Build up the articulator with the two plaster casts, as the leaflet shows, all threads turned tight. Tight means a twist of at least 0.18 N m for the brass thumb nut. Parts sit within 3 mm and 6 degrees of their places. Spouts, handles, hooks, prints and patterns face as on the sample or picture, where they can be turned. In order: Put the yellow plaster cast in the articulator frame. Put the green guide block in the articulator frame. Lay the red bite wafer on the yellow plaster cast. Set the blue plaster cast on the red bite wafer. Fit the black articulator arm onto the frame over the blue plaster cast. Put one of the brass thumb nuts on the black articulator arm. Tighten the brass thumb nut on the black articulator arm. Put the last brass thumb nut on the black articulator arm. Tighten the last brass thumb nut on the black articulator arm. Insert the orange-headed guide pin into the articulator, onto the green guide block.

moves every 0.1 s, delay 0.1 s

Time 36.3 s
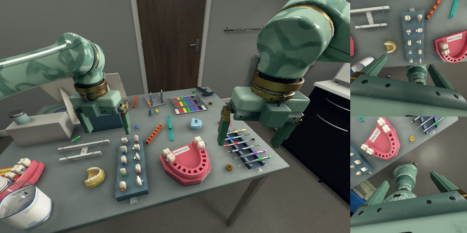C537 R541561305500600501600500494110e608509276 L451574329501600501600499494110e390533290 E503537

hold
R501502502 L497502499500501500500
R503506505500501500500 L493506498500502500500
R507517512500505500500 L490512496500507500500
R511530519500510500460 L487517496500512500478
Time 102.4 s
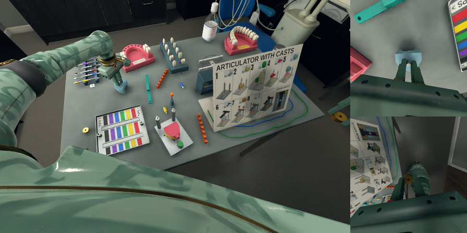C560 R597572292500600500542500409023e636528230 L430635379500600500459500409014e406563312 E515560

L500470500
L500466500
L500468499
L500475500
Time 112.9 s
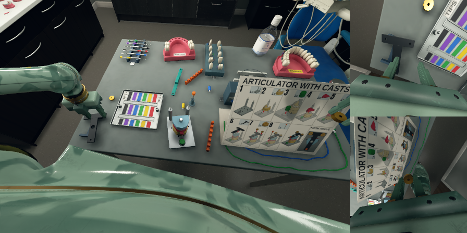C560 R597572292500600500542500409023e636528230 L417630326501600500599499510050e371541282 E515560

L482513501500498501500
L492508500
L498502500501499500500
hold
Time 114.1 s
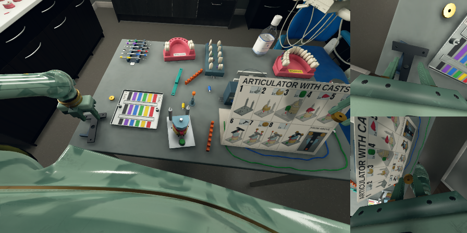C560 R597572292500600500542500409023e636528230 L409637327501600500599499513050e371541280 E515560

L499514500
L499511499
L500506500
hold
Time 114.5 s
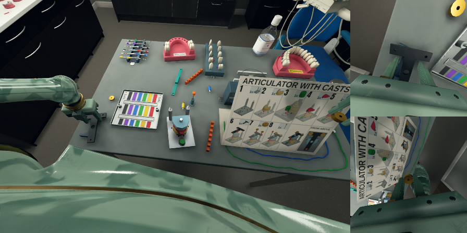C560 R597572292500600500542500409023e636528230 L409643328501600500599499513050e372544283 E515560

hold
L500499499500500501472
hold
L500499500500500500500
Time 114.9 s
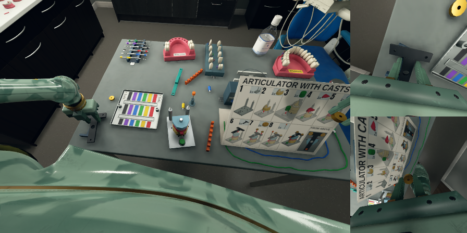C560 R597572292500600500542500409023e636528230 L409643328500600500599500513029e372544283 E515560

hold
hold
L500500500500500500492
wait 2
L501491499
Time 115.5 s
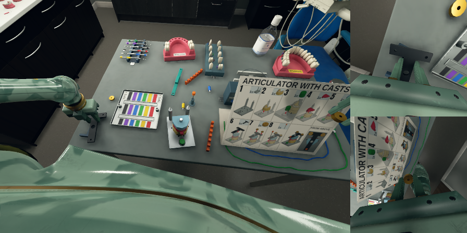C560 R597572292500600500542500409023e636528230 L409643328500600500599500513029e372544283 E515560

L503481500
L512471500
L522465500
L533467501
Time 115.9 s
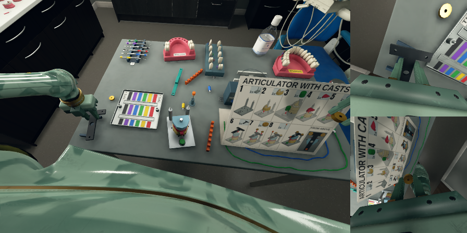C560 R597572292500600500542500409023e636528230 L412634328500600500599500513029e371542281 E515560

L541472501
L548478501500501500500
L550484501
L552487501e522507534
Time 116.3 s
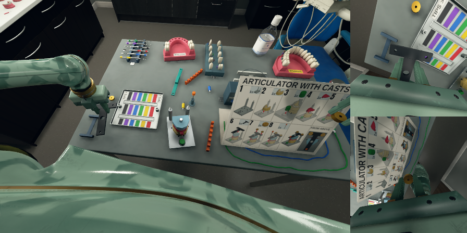C560 R597572292500600500542500409023e636527230 L430623328500600500599500512029e374543286 E515560

L552490501
L553491501
L553492500
L552493500500501499500
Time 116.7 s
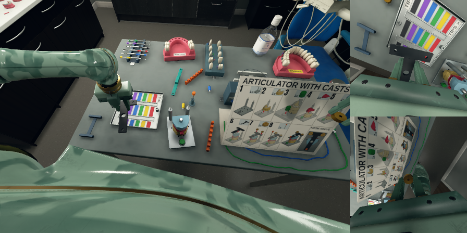C560 R597572292500600500542500409023e636527230 L453618328500600500599500512029e385546302 E515560

L552493500
L553493501
L552493501
L552494501501501500500
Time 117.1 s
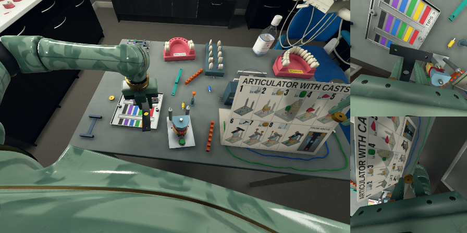C560 R597572292500600500542500409023e636527230 L476616328500600499599500512029e402549315 E515560

L553495500
L550497500
L546500501
L533505500
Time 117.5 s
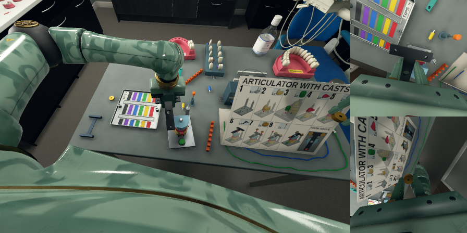C560 R597572292500600500542500409023e636527230 L497614328499600500599501511029e423549324 E515560

L521507500
L509505500
L502502500
hold
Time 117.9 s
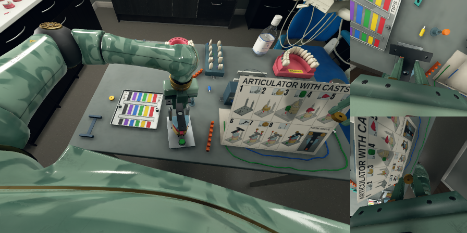C560 R597572292500600500542500409023e636528230 L506616328500600500599500511029e434550326 E515560

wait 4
L499500500
hold
hold
hold
L500499498
L500499496
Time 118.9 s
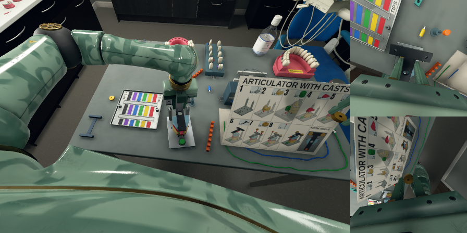C560 R597572292500600500542500409023e636528230 L505617328500600500599500511029e434551326 E515560

L501500495
L501500495
L501500494
L501500494
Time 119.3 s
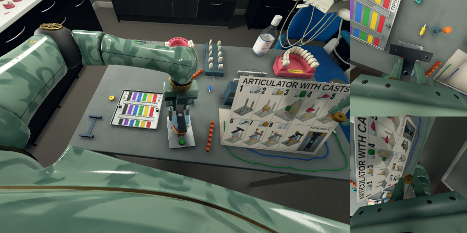C560 R597572292500600500542500409023e636528230 L506617327500600500599500511029e434551326 E515560

L501500495
L501501495
L501502495
L500503497
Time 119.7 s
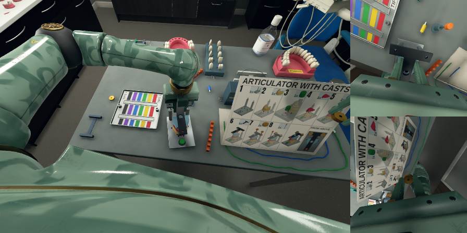C560 R597572292500600500542500409023e636528230 L506617325500600500599500511029e434551326 E515560

L500503499
L500502499
L500502499500501500500
L500503500
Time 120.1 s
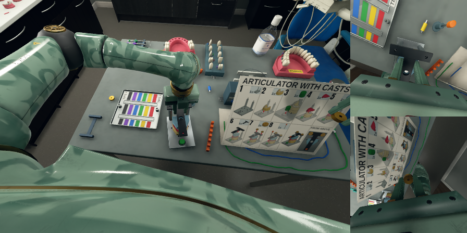C560 R597572292500600500542500409023e636528230 L506618324500600500599500511029e435552326 E515560

L500504500
L500505500
L499505500
L499504499
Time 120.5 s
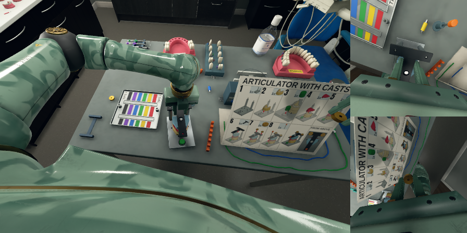C560 R597572292500600500542500409023e636528230 L506620324500600500600500510029e435553325 E515560

L500504500
L500505500
L500504500
hold
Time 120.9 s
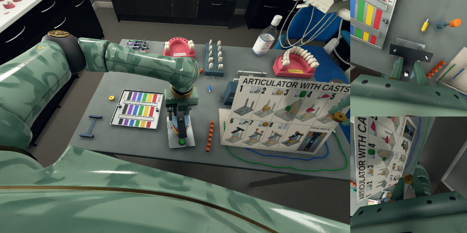C560 R597572292500600500542500409023e636528230 L506622324500600500600500510029e435554325 E515560

hold
L500500500500500500510
L500500500500500500509
hold
